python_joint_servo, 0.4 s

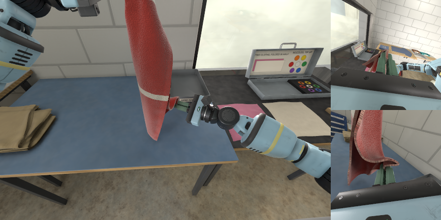R joints 72 43 -62 99 122 -12 87, 593 -71 960, 52 85 -8, 75 -41 51, 4. L joints 105 29 -43 84 -52 55 -38, 561 40 1321, 6 -100 1, -100 -6 1, 5. Torso joints 425. Base. Head -4 45. Camera 185 -6 1336, 71 -5 -71, -7 -100 0
right.servo_j([1.251, 0.746, -1.084, 1.722, 2.128, -0.202, 1.511])
right.gripper.move(0.004)
left.servo_j([1.824, 0.511, -0.747, 1.467, -0.907, 0.952, -0.668])
left.gripper.move(0.005)
torso.move(0.425)
base.move(0.000, 0.000, 0.000)
head.move(-0.070, 0.785)

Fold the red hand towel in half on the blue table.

right.servo_j([1.264, 0.739, -0.995, 1.697, 2.101, -0.350, 1.362])
right.gripper.move(0.006)
left.servo_j([1.766, 0.569, -0.749, 1.561, -0.929, 0.906, -0.655])
left.gripper.move(0.000)
